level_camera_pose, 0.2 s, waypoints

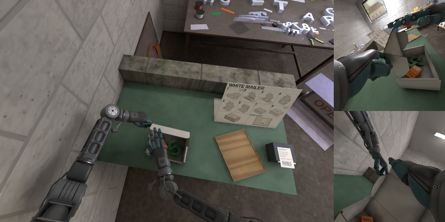R -55 758 140, -17 69 70, -16 -72 67, 30, tips 55 104 74, 27 144 97, 4 153 102, -17 146 96. L -126 786 255, 23 97 -12, -95 20 -24, 0, tips 33 -78 95, 28 -109 122, 5 -40 64, -10 -38 59. Base. Head -5 66. Camera 1812, 0 91 41, 100 0 0
R486689285483569570484428567030t500500500i500500500m500500500r500500500 L468697314523597488405520476000t500500500i500500500m500500500r500500500 B500500500 E500500

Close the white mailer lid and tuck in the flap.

R486694284483569570483428567029i500500501r500499501 L469697314522597487405518476000t500499500
